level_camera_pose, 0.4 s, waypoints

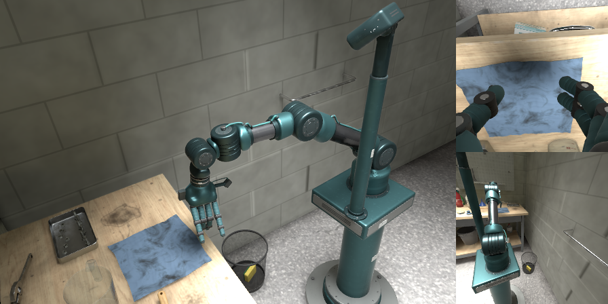R -154 821 845, -13 99 -6, 46 0 -89, 62, tips 0 -42 145, 35 102 130, 12 39 146, -12 38 146, -35 102 129. Camera 1826, -4 56 83, 100 7 0
R462705461487599494546500411062t500500500i500500500m500500500r500500500l500500500

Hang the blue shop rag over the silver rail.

R458717449487599492551499414062t500501500i500501499
